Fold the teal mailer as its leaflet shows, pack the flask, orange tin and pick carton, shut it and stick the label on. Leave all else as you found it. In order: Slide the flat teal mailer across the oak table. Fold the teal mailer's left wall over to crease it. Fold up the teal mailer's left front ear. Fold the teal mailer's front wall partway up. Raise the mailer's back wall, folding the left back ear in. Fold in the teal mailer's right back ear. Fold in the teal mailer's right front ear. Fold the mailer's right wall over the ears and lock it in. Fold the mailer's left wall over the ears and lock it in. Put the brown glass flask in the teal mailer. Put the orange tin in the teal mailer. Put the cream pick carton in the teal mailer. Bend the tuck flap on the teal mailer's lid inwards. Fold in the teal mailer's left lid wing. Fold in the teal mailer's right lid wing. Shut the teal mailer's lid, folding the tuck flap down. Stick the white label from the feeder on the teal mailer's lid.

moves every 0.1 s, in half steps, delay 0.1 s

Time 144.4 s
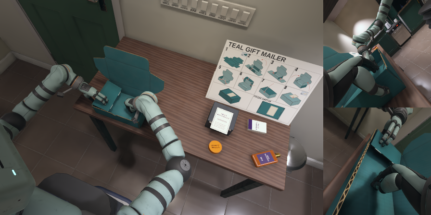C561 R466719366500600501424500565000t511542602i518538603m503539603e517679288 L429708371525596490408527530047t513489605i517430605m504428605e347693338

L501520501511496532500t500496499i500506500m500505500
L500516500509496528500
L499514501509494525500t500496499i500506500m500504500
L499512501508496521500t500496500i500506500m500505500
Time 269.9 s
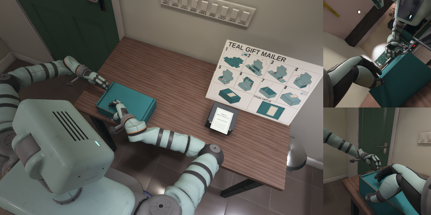C561 R448696354431569522501471596040t513513605i517564606m503566606e549677299 L434698388565570470437572529007t513468605i518447605m503449605e354654356

R582470498508514488500t500503500i500495500m500494500e550460471 L520462491512500522500t500495500
R598484499510516484500t500504500m500495500 L524474495512502528500t500495498i500503500m500501500
R603492499509518481500t500503499i500497499m500498499 L525480497512502531500t501485493i499511497m500506498
R605494498511520480500t501514497i500491498m500496499 L527480495513500532500t500499500i500503500m500505500
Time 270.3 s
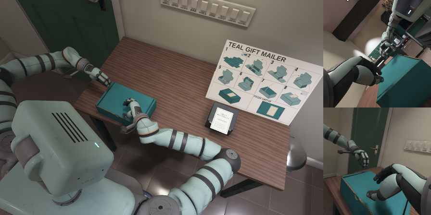C561 R469692354443574534508464593029t513518605i517559605m503560605e561670289 L438693387550583477425555536000t513461603i518450605m503450605e355645357

R605496495512522481500t500503499i500497499m500499499e547474439 L527480492516500532500i500503501e524452509
R602494492512522481500t500508498i500494499m500496499 L527480492516502532500m500503501
R602494489511522480500t499495501i500504501m500501501 L525480494515502534500i500504500m500504500
R602496489512522478500m500501501 L527482495515500534500i500506500m500505500
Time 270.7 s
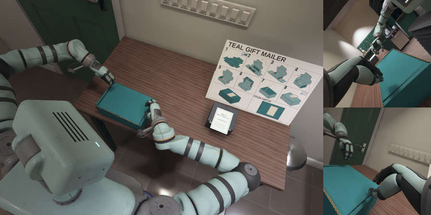C561 R492691354461578549517454587017t513525603i517554604m503557604e570664275 L443689387527595487414530542000t513463604i518453606m504455605e360634358

R600496488512522478500e527474437 L528482494515500531500t501491497i499507498m500502499
R599496486511522480500e523470439 L525484494513500529500t503477489i499515493m500506496
R597496482511522480500e518474437 L513490495509500520500t503476488i499516492m500507496
R596496478511522480500e514478439 L503494497t502484493i498511495m501505498
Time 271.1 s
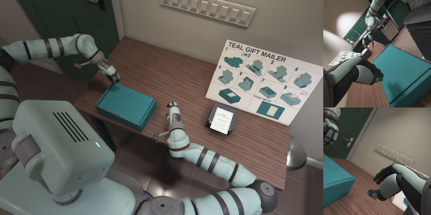C561 R515690351482578560523443579025t512520604i517558605m503559605e576658261 L448687386508600496410508543000t512456602i520459604m503458604e367627360

R593496472512524478500e511478439 Lt501497499i497502499m501502500
R590496470512524478500e509476442 Lt501504501i501498501m501500500
R587496461512522481500e504472440
R585496454512522481500 Lt500503500
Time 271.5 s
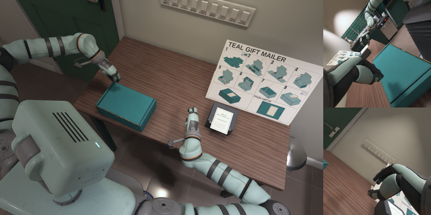C561 R536690344504573569526433570025t512520604i517558605m503559605e577652246 L448687386507600496410508543000t512457602i519457605m503457605e367626360

R584496447511522480500 Lm500499501
R581496442511520480500 Lt499503500i500500501m499499501
R579496437511520480500 Li501499501
R572498439511520483500 Lt499503500
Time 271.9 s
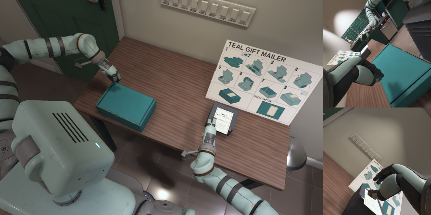C561 R555689332525565572525424560025t512520604i517558605m503559605e576643233 L448687386507600496410508543000t512458601i519456606m503457605e367626360

R543498461507514490500
R514498486
hold
hold
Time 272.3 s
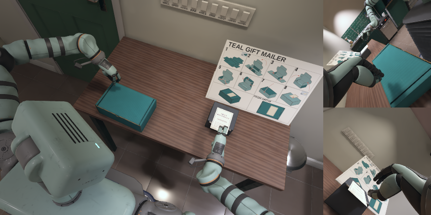C561 R561689327532561572525421556025t512520604i517558605m503559605e575640230 L448687386507600496410508543000t512459601i520456606m503458605e367626360

hold
hold
hold
L497498497
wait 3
R497536497513500493500t501502500i500499500m500499500
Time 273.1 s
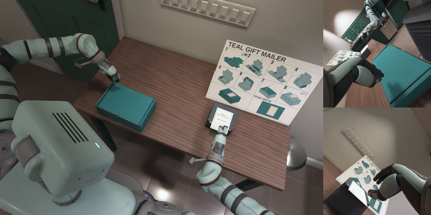C561 R561689327532561572525421556025t512520604i517558605m503559605e575640230 L448687386507600496410508543000t512459601i520456606m503458605e367626360

R496570496524500487500t501506499i500496499m500498499e508602524
R500566503521500490500t500502500i500499500m500499500e502592527
R505542518514500494500t500506499i500497500m500498500
R511518529t500500501i500501500m500500501
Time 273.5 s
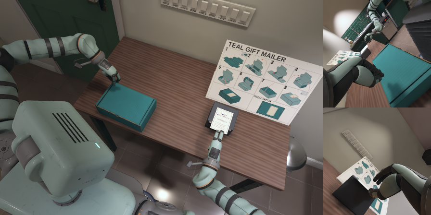C561 R561701328536549580519413545020t513524604i517556605m503557605e576658235 L448687386507600496410508543000t512459601i520456606m503458605e367626360

R514504535t500498500
R513498532
R511496527i500500501
R506496514
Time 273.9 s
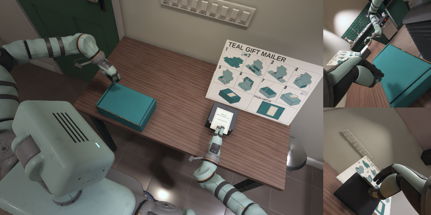C561 R564702336536547580519412543022t513523604i517557605m503557606e576661238 L447687386507600496410508543000t512459601i520456606m503458605e367626360

hold
R499496499t500500501
R499496499t500501501i500496500m500496500
Rt500504501i500493500m500494500
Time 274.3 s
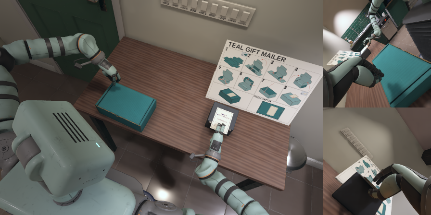C561 R565702337536547580519412543021t513522605i517556606m503556606e576661239 L447687386507600496410508543000t512459601i520456606m503458605e367626360

Rt500505500m500494500
Rt500506500i500493500m500494500
Rt500506499i500493499m500494499
Rt500506499i500493499m500494499
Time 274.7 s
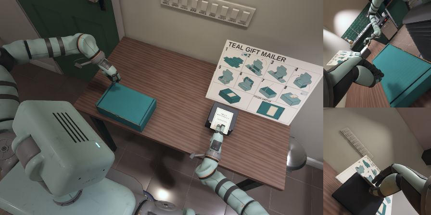C561 R565702337536547580519412543007t513528605i517547606m503549606e576661239 L448687386507600496410508543000t512459601i520456606m503458605e367626360

Rt500505500i500494500m500494500
Rt500504500i500497500m500495500
Rt500500499i500498500m500500499
Rt501505498i500495498m500499499
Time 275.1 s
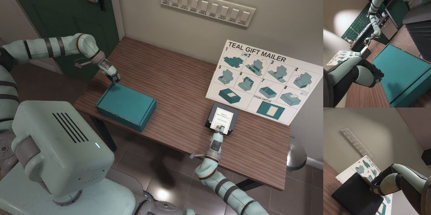C561 R565702337536547580519412543001t513531605i518544606m503544606e576661239 L447687386507600496410508543000t512459601i520456606m503458605e367626360

Rt501510496i499492496m500498498 Lm501499500
Rt501513495i499491495m500496498
Ri499491496
Rt501511496
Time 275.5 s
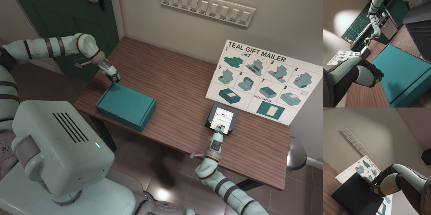C561 R565702337536547580519412543000t513533603i517543605m503544605e576661239 L447687386507600496410508543000t512459601i520456606m503457604e367626360

Rm501496498
Ri500490496
hold
R499496499
R499484499
R499468499 Lm499499501
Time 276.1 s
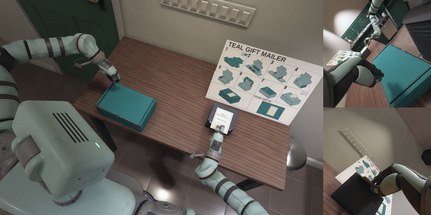C561 R565702337536547580519412543000t513533603i519543605m504544605e576661239 L448687386507600496410508543000t512459601i520456606m504457604e367626360

R499454499
R496446496 L497496497
R494438494
R494434494 Lm500499500
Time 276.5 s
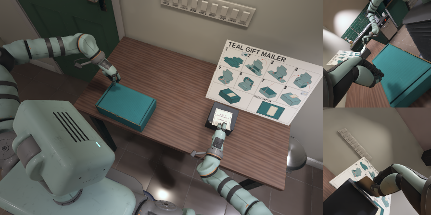C561 R565692337536547580519412543000t513534603i519542605m504544604e577652236 L447687386507600496410508543000t512459601i520456606m503457605e367626360

R483438498e500460500
R469446504
R451458522499500501500
R436470541
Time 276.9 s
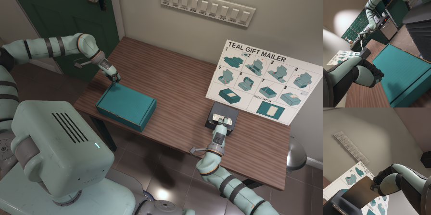C561 R561681337536547580519412543000t513534603i519542605m504544604e577646236 L447687386507600496410508543000t512459601i520456606m503457604e367626360

R422478547497500500500
R411484545496500502500e494570588
R403488538496500502500e484572595
R400488532496498502500e470576595
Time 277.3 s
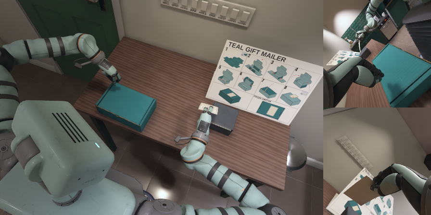C561 R543676348536550578521414546000t513534603i519542605m504544604e576663256 L448687386507600496410508543000t512459601i520456606m503457604e367627360

R397484524496498502500e458576596
R396486517496500502500t502509497m500496498e446576597
R394488512497500503500e430574596
R394488512497500503500e417568592
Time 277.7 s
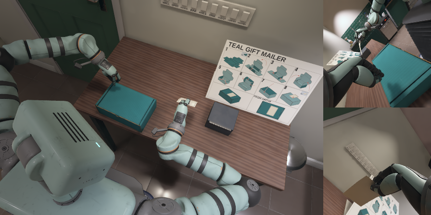C561 R520674353536554577522416549000t513534603i519542605m504544604e564680277 L447687386507600496410508543000t512459601i520456606m503457604e367626360

R393490514e407560586
R394492515497498500500e400550576 Li499501499
R396498519496498502500e398538566
R396500522e398526560
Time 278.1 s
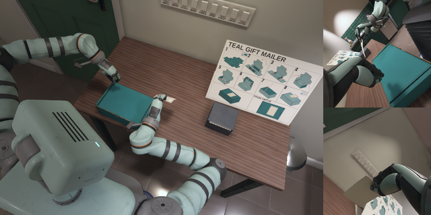C561 R497673357535556575523417551000t513534603i519542605m504544604e541692294 L447687387507600496410508543000t512459601i520456606m503457604e367626360

R399502522499500501500e401516552
R400504524497498503500e403508543
R400504524497498503500e405502536
R406502521e413496527
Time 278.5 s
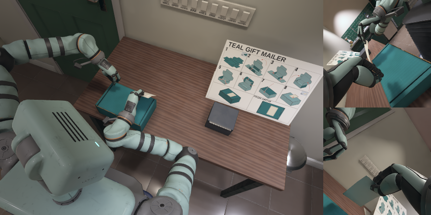C561 R474674363534558574524419553000t513534603i519542605m504544604e518695304 L447687387507600496410508543000t512459601i519456605m503457605e367626360

R442500511e449494515
hold
R503498497 Lm501500500
Li500500501
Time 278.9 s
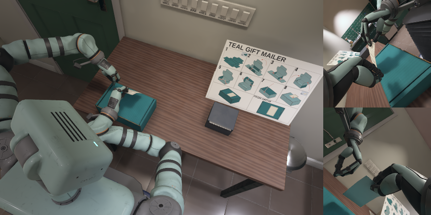C561 R463675365534558574524419553000t513534603i519542605m504544604e512694306 L447687386507600496410508543000t512459601i519456605m503457605e367626360

hold
hold
R500516497502506504500 L514502491t499502500
R500534494502512507500 L529510487
